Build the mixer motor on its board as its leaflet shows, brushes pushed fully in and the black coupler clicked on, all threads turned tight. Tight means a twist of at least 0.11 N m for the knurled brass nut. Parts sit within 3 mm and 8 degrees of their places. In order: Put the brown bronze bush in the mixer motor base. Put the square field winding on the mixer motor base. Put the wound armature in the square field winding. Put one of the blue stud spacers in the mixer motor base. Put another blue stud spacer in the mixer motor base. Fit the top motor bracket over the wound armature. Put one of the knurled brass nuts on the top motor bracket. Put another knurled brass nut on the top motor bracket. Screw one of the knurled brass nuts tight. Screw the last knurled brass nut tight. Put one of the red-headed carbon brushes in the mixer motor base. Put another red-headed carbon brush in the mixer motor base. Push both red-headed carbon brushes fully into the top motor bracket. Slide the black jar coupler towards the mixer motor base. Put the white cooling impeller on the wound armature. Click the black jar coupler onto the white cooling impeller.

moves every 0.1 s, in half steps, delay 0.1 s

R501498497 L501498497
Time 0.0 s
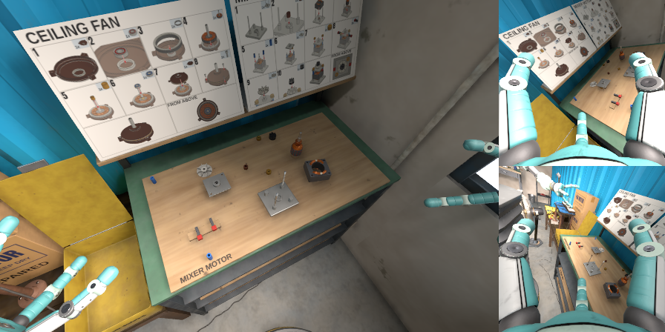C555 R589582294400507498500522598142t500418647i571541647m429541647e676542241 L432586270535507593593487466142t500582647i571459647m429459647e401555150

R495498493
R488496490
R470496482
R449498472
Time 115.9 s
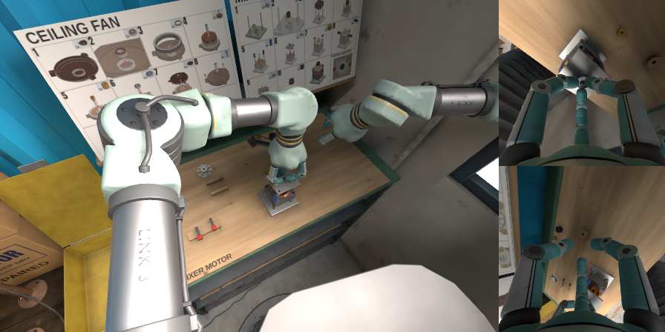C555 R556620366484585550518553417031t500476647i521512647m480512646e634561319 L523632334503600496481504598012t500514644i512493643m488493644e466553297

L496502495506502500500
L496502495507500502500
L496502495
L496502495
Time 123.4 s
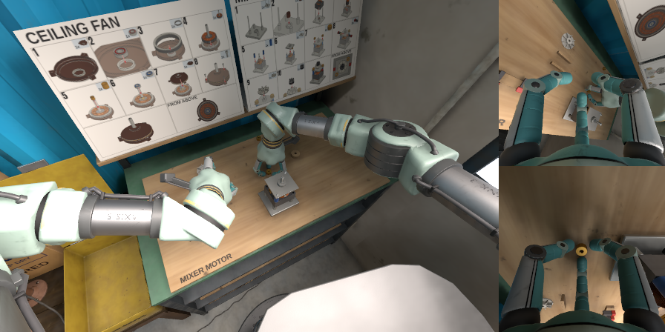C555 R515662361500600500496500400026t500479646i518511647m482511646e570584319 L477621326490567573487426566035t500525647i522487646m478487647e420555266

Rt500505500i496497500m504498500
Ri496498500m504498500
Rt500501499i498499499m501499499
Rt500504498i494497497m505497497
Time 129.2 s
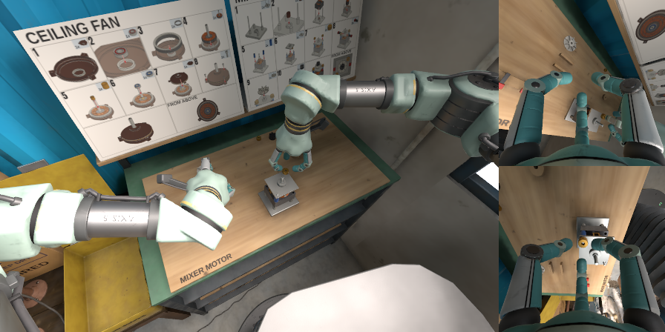C555 R525629345498600503498503400035t500475646i522513646m478512646e595564327 L474621324488567573488426566035t500525647i522487646m478487647e419554265

R478518562536488505500 L454498475499496509500
R473542576536488505500 L465498481498496507500
R472556585536488505500 L483498489
R473560587539488507500
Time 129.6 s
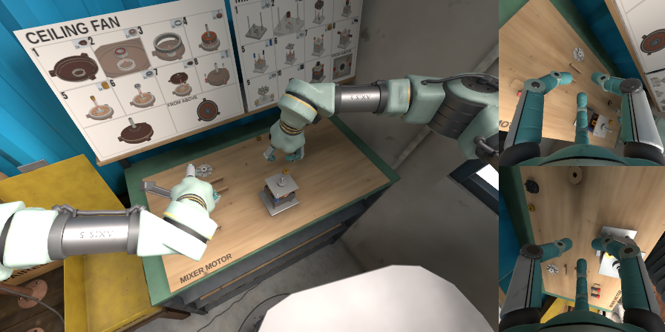C555 R521633357493597525505525403035t500475646i522513646m478513646e594565327 L465621320483567572490426567035t500525647i522487646m478487647e414554258

R473560587541490506500
R472560585540490504500 L504496499
R471558586539490502500
R471558586539490502500e442544483
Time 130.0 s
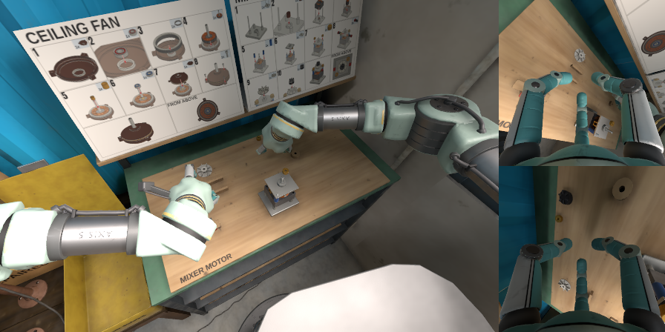C555 R515644375488588547510548413035t500475646i522513646m478513646e588574325 L465621320482567572490426567035t500525647i522487646m478487647e414554258

R474556583539490502500e438532483
R476550578539490502500e432526479
R484536560533492502500e444528481
R490522542527494503500e459528481
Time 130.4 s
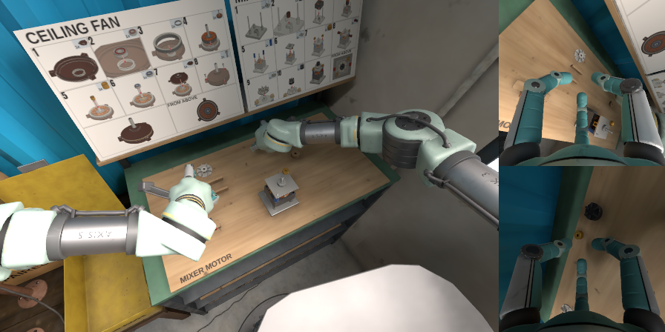C555 R509654391484574566515567428035t500475646i522513646m477513646e578581322 L465621320482567572490426567035t500525647i522487646m478487647e414554258

R497510520516498503500
hold
R504496499
hold
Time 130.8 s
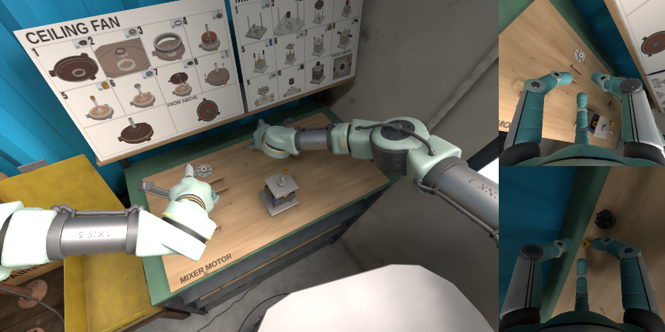C555 R508656395482567572516574435035t500475646i522513646m477513646e573584320 L465621320482567572490426567035t500525647i522487646m478487647e414554258

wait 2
R502500506
R499504513
R494512524
R492516529502500499500
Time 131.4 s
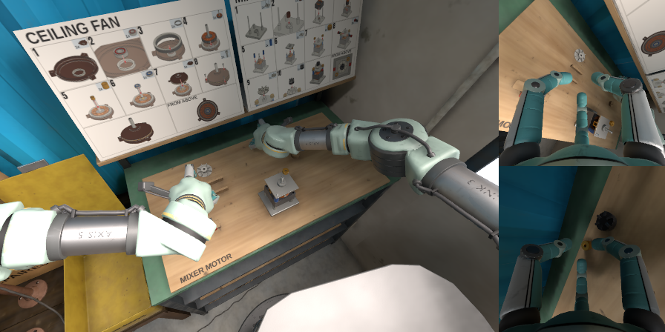C555 R508657397483567572515574434035t500475646i522513646m477513646e572585320 L465621320482567572490426567035t500525647i522487646m478487647e414554258

R495516521
R500514506
hold
hold
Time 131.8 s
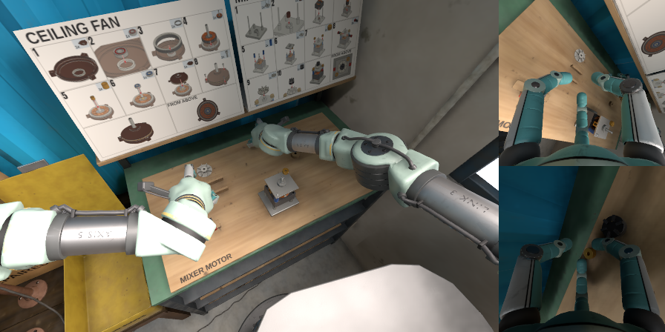C555 R506660401483567572516574435035t500475646i522513646m478512646e564590315 L465621320482567572490426567035t500525647i522487646m478487647e414554258

Ri501501501
Rm500502501
hold
Rm500503501
R503496497
Ri502502502
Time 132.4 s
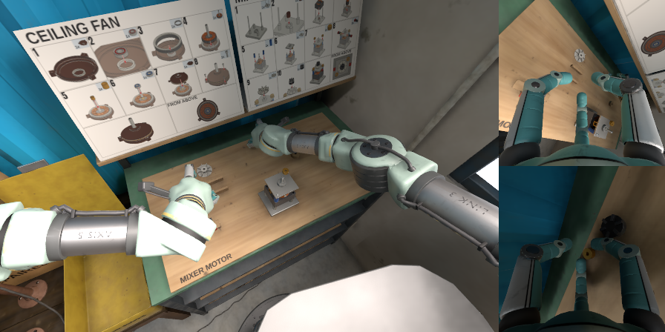C555 R506661401483567572516574435034t500475646i522512646m478511646e564591315 L465621320482567572490426567035t500525647i522487646m478487647e414554258

Rm500504501
Ri502503501
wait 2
Ri496498501m504498501
hold
Rm503498501
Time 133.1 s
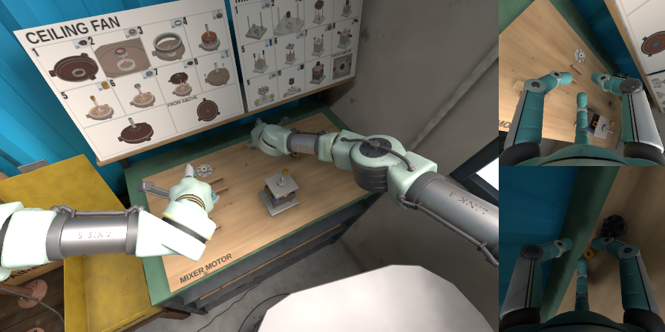C555 R506660401483567572516574435034t500475646i522512647m479512647e564591315 L465621320482567572490426567035t500525647i522487646m478487647e414554258

Ri500501501m500500501
Ri502501501m498501501
hold
Ri503501502m497501502
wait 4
R505496496
hold
hold
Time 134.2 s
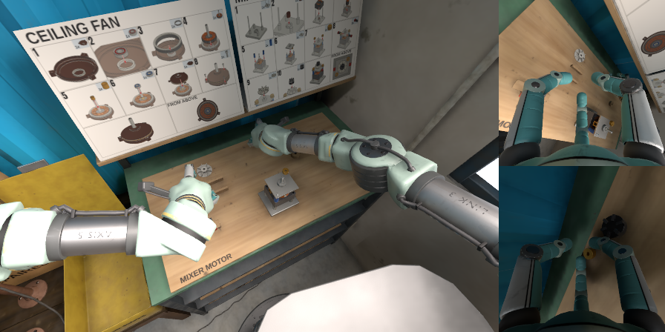C555 R506661401483567572516574435031t500475646i521509649m480509649e564591315 L465621320482567572490426567035t500525647i522487646m478487647e414554258

Ri492498498m508498498
Ri491498497m509497497
hold
hold
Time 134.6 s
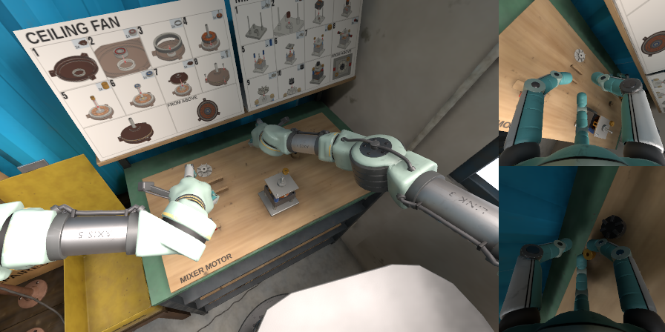C555 R507661401483567572516574435024t500475646i515508648m485508648e564591315 L465621320482567572490426567035t500525647i522487646m478487647e414554258

Rm504500499
hold
hold
hold
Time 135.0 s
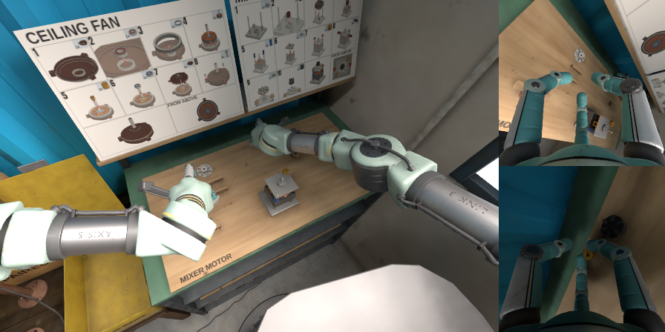C555 R506661401483567572516574435024t500475646i515508647m485508648e564591315 L465621320483567572490426567035t500525647i522487646m478487647e414554258

hold
hold
hold
R506494493
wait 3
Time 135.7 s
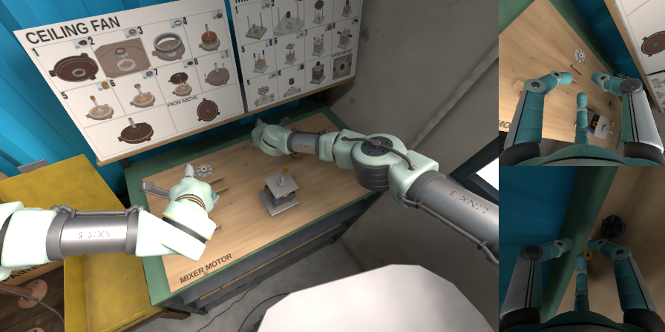C555 R507660401483567572516574435024t500475646i515508647m485508648e565590315 L465621320482567572490426567035t500525647i522487646m478487647e414554258

R503488492
R504478488
R509466467500502500500
R515458445500504500500
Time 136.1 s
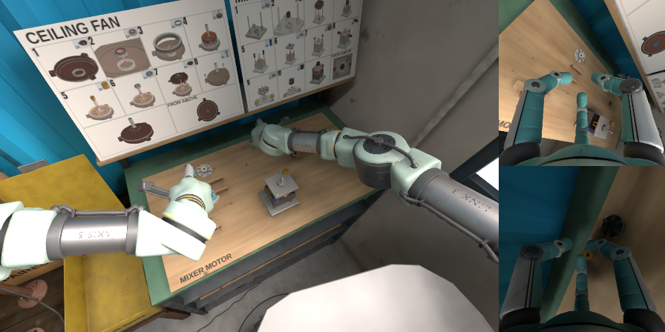C555 R506659400483567572516574435024t500475646i515508647m485508648e566589316 L465621320483567572490426567035t500525647i522487646m478487647e414554258

R517448421498506501500
R518438406498508501500
R516432396497508499500e530422523
R515430394499508498500e510410515
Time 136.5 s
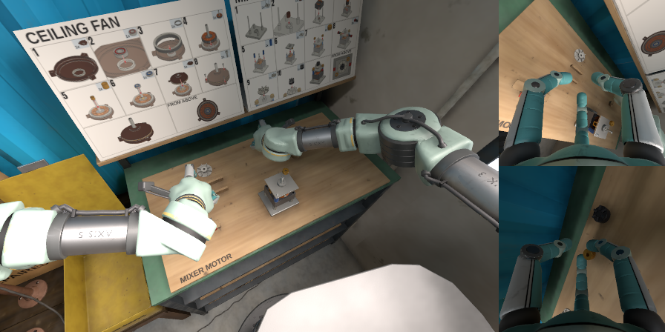C555 R509650388485567573513574434024t500475646i515508647m485508648e577578323 L465621320483567572490426567035t500525647i522487646m478487647e414554258

R515430394499508498500e495404508
R518432395499508498500e488408502 Le501500502
R518432395499508498500e481416496
R518432395499508498500
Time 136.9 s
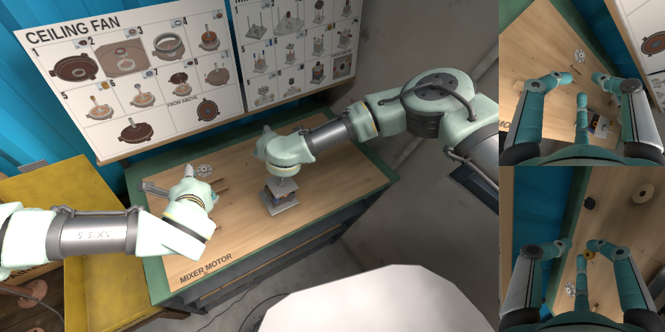C555 R512638368489567573510574434024t500475646i515508647m485508648e578560325 L465621320482567572490426567035t500525647i522487646m478487647e414554258

R515430394500508500500
R515430394500508500500
R514434396499508498500
R514442401499508498500
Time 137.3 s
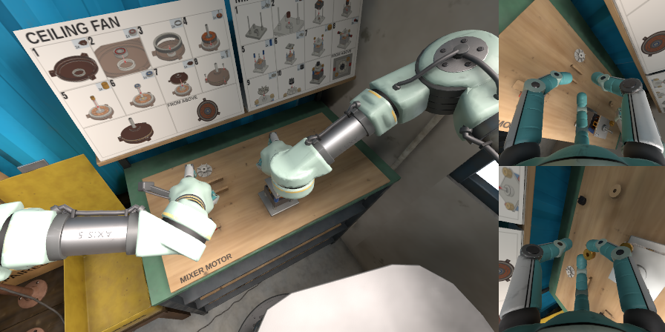C555 R515625349492567574507574434024t500475646i515508647m485508648e575546323 L465621320483567572490426567035t500525647i522487646m478487647e414554258

R512456412499510498500e457450476
R510472424500508500500e451454472
R509492439500508500500e452476475
R508512452500508500500e457500482
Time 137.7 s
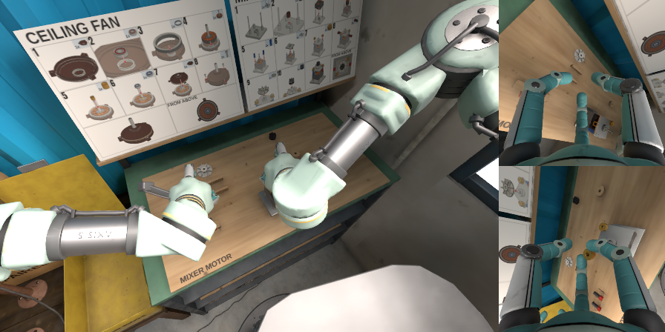C555 R517617332496567574504574433024t500475646i515508647m485508648e567536319 L465621320482567572490426567035t500525647i522487646m478487647e414554258

R506532470500508500500
R504548481499508498500
R503552490499508498500
R502546495500506500500
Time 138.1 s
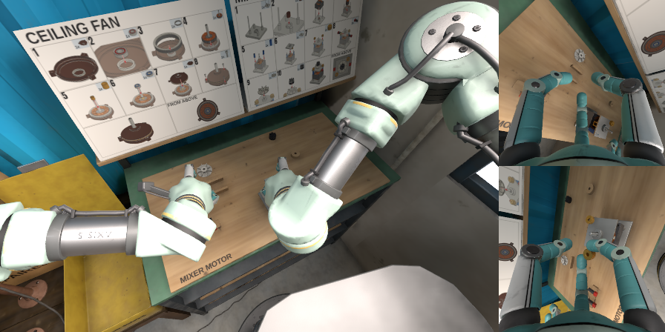C555 R518622325500567574501574433024t500475646i515508647m485508648e559538316 L465621320482567572490426567035t500525647i522487646m478487647e414554258

R503534497
R504522499
R504512499
hold
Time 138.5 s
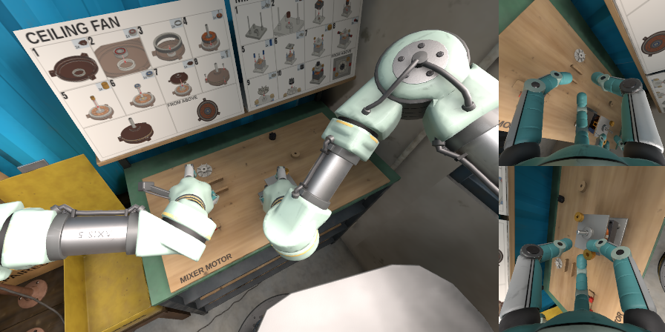C555 R518630325502567574499574433024t500475646i515508647m485508648e556545316 L465621320483567572490426567035t500525647i522487646m478487647e414554258

R501498497500502500500
hold
hold
hold
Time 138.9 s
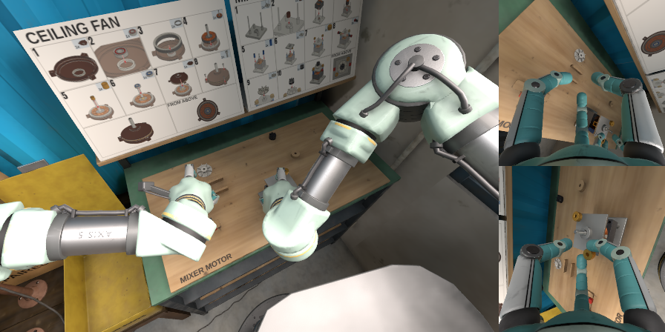C555 R518631325503567574499574433024t500475646i515508647m485508648e556545316 L465621320482567572490426567035t500525647i522487646m478487647e414554258

hold
hold
R501498502
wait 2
R502498499
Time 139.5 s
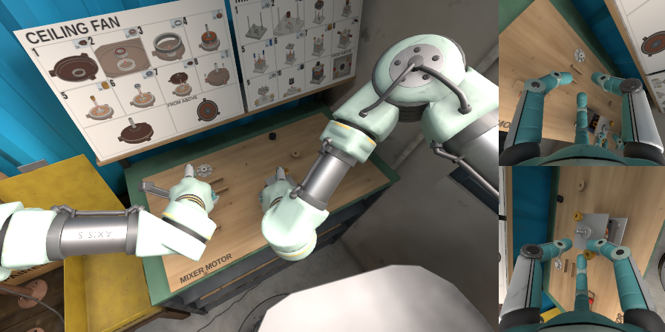C555 R517631325503567574499574433024t500475646i515508647m485508648e556545316 L465621320482567572490426567035t500525647i522487646m478487647e414554258

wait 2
R505504502
R504512505499500498500
R504516505
R503516501
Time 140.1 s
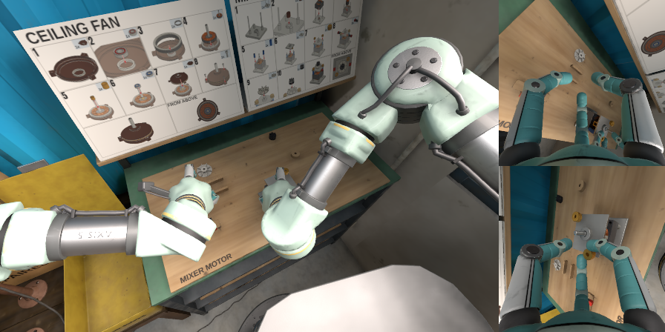C555 R518632326503567574499574433024t500475646i515508647m485508648e556546316 L465621320482567572490426567035t500525647i522487646m478487647e414554258

R504512499
R503508497
hold
R502500499
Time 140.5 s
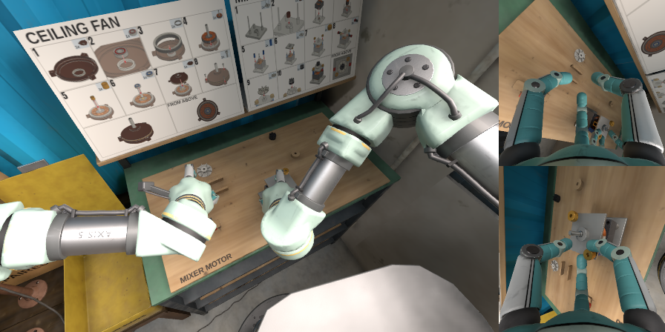C555 R518635326503567574499574433023t500475646i515508647m485508648e556549317 L465621320482567572490426567035t500525647i522487646m478487647e414554258

R502498499
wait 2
Ri498500499m502500499
Ri499500500m501500500
Rt500498500i501501500m499501500
Rt500497500i502501500m497502500
Rt500498500i503501500
Rt500501500i502501500
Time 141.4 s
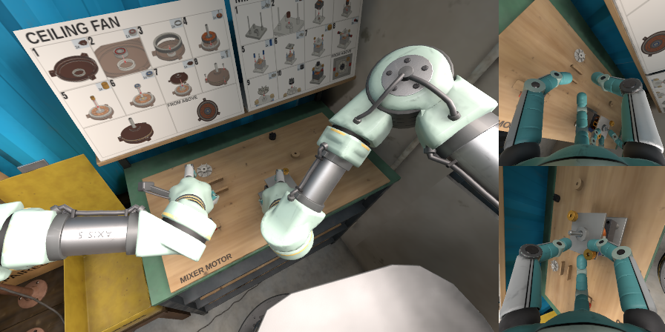C555 R518635326503567574499574433027t500473646i517509648m484509648e556549317 L465621320482567572490426567035t500525647i522487646m478487647e414554258

Rt500504500i504503499m496502499
Ri504503499m495503499
Ri503502499m496502499
R502496499i501501500m498501500
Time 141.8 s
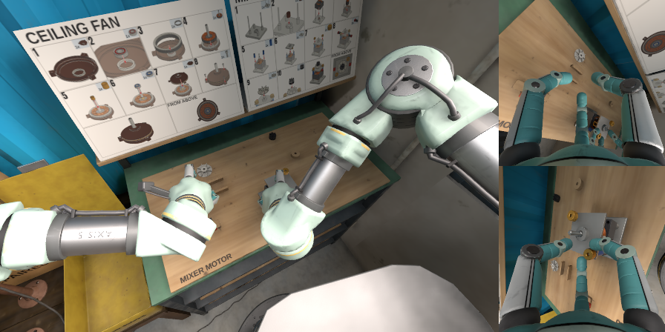C555 R518635326503567574499574433031t500475646i520511647m480511647e556549317 L465621320482567572490426567035t500525647i522487646m478487647e414554258

R502492499
R502486499
R503480497
R503476497
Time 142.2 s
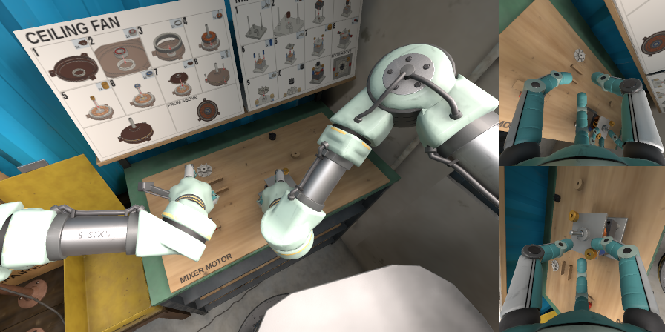C555 R518634326503567574499574433033t500476646i521512647m478512647e556548317 L465621320482567572490426567035t500525647i522487646m478487647e414554258

R504478499
hold
hold
hold
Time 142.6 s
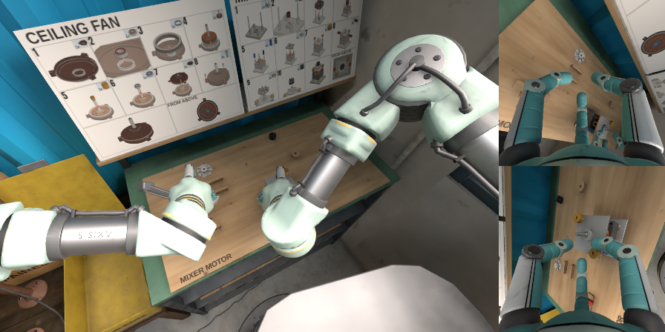C555 R518631326503567574499574433033t500476646i521512647m478512647e557545317 L465621320482567572490426567035t500525647i522487646m478487647e414554258

R502480499495498498500t500503501i496498500m504498500 L515500499500504500500t500495500i497502500m504502500
R502464499488496496500t500504501i495497500m505497500 L532504499502508499500t500494500i496503500m505503500
R504454505476492494500t500505500i495497500m505497500 L561510498506514498500t500494500m505503500e522516536
R509462512466490494500t500506500i495497500m505497500 L585514500507520497500t500494500i496503500m505503500
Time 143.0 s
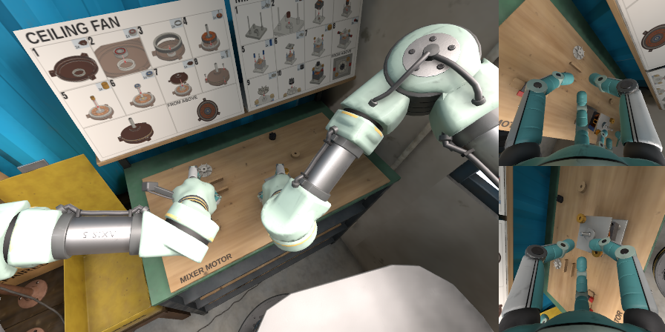C555 R518627326503571571502570429026t500479647i518510647m482510647e559543317 L468622320485567573492426567027t500520647i519489647m482489647e415555259

R512474525461488493500t500506500i495497500m505497500 L605518501509526496500t500494500i496502500m505503500
R516490537459486494500t500505500i495497500m505497500 L614522502511528496500t500494500i496502500m505503500
R520502546459486494500t500506500i495497500m505497500 L616522501513528495500t500494500i496502500m505503500
R523508549459486494500t500502499i498499499m502499499 L615522499513528495500t500494500i496502500m505503500
